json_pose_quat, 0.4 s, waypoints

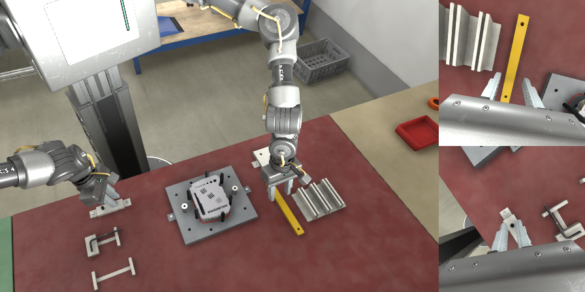R 363 -181 43, 18 25 -95, 80 -60 -1, 18. L 657 226 39, 20 -5 -98, -26 -97 0, 46. Camera 914 -244 911, -47 40 -79, 63 78 2
{"right": {"position": [0.363, -0.181, 0.043], "rotation": [0.073, -0.884, -0.440, -0.137], "gripper": 0.018}, "left": {"position": [0.657, 0.226, 0.039], "rotation": [0.012, 0.986, -0.131, 0.104], "gripper": 0.046}}

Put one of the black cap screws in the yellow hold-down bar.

{"right": {"position": [0.364, -0.180, 0.042]}, "left": {"position": [0.657, 0.227, 0.039]}}
